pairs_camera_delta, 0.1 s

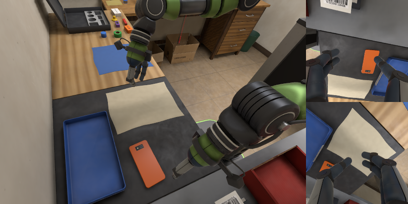R -62 -84 579, -11 63 77, 39 -69 61, 23, tips 0 -21 145, 12 19 147, -12 19 147. L 105 172 420, -11 62 77, -87 31 -37, 83, tips 0 51 146, 12 -49 147, -12 -49 147. Base. Camera 558, 11 -63 -77

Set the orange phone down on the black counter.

R: position x=-2 y=-1 z=+1 rotation rx=-0.1 ry=+0.1 rz=-0.1 grip=+1 thumb thumb_x=+0 thumb_y=+0 thumb_z=+0 index index_x=+0 index_y=+0 index_z=+0 middle middle_x=+0 middle_y=+0 middle_z=+0 | L: position x=-2 y=-1 z=+1 rotation rx=-0.1 ry=+0.1 rz=-0.1 grip=+1 thumb thumb_x=+0 thumb_y=+0 thumb_z=+0 index index_x=+0 index_y=+0 index_z=+0 middle middle_x=+0 middle_y=+0 middle_z=+0 | base forward=+29 left=-24 turn_left=+0.0
